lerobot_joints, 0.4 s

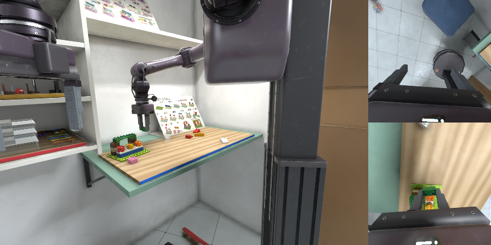R joints 85 55 -101 97 -76 -4 61, 471 -279 128, -1 0 -100, -95 33 1, 30. L joints -9 114 5 130 -71 16 135, 348 350 259, 0 0 -100, 0 -100 0, 110. Torso joints 803. Base. Camera 100 560 308, 19 -97 -17, -98 -19 -4
{"right_j1.pos": 85.4, "right_j2.pos": 54.7, "right_j3.pos": -100.8, "right_j4.pos": 97.2, "right_j5.pos": -75.9, "right_j6.pos": -4.3, "right_j7.pos": 61.2, "right_grip.pos": 28, "left_j1.pos": -8.7, "left_j2.pos": 114.3, "left_j3.pos": 5.4, "left_j4.pos": 129.8, "left_j5.pos": -71.1, "left_j6.pos": 15.7, "left_j7.pos": 135.5, "left_grip.pos": 100, "t1.pos": 802.9, "forward.pos": 0.0, "left.pos": 0.0, "turn_left.pos": 0.0}

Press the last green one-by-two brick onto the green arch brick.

{"right_j1.pos": 93.5, "right_j2.pos": 32.4, "right_j3.pos": -111.0, "right_j4.pos": 79.0, "right_j5.pos": -71.7, "right_j6.pos": 6.6, "right_j7.pos": 71.9, "right_grip.pos": 0, "left_j1.pos": -8.5, "left_j2.pos": 114.3, "left_j3.pos": 5.3, "left_j4.pos": 129.9, "left_j5.pos": -71.1, "left_j6.pos": 15.7, "left_j7.pos": 135.5, "left_grip.pos": 100, "t1.pos": 803.0, "forward.pos": 0.0, "left.pos": 0.0, "turn_left.pos": 0.0}
